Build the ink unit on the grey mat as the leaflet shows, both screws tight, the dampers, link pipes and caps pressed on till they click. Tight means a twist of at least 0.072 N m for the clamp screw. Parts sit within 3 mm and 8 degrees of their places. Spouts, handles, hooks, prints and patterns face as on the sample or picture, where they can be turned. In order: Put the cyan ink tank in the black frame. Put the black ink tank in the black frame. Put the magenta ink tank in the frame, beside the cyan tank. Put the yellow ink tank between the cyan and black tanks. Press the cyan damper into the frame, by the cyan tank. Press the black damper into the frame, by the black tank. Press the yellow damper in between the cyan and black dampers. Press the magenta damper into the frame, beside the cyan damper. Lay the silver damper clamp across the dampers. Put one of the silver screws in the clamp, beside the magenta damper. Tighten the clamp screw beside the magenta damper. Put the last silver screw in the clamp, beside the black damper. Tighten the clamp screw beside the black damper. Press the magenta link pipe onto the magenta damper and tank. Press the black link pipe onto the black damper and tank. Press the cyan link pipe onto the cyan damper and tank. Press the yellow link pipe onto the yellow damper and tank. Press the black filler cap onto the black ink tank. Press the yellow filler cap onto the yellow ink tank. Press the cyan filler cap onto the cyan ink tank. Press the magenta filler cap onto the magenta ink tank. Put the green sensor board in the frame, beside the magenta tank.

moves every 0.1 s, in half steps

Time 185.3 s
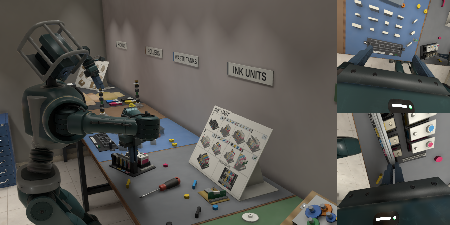C516 R456661629500600499582500557007e479599557 L403599743536593498538484409110e329600752

R498500501500610500500e499502503
R498500501498610501500
R498500501498608501500
R500500500498608501500
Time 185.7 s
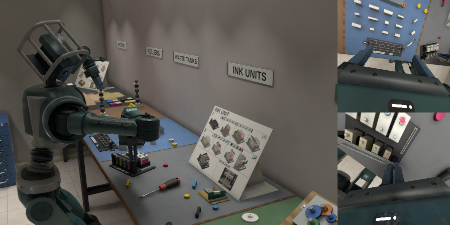C516 R456661629500600500598500480007e478601557 L403600743536593498538484409110e329600752

R500500500497610499500
R500500500497610499500e501502502
R500500500499610498500
R498500501500610500500
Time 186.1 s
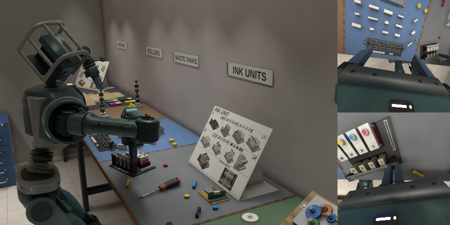C516 R456661629500600500554500416007e478602557 L403600743536593498538484409110e329600752

R498500501500610500500
R500500500498610501500
R500500500500482500500
hold
